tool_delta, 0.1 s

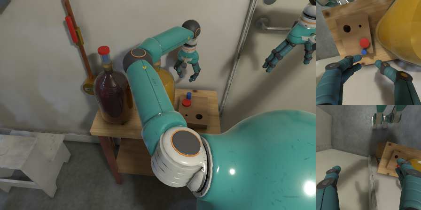R 438 486 614, 0 100 0, -98 0 -19, 126, tips 0 -75 146, 12 74 147, -12 74 147. L 117 677 774, 0 100 0, -93 0 37, 31, tips 0 24 146, 12 -23 147, -12 -23 147. Base. Camera 867, -2 75 66, 100 2 0

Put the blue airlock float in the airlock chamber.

R500500500 L491487544500500490501t500500500i500499501m500500500 B500500500
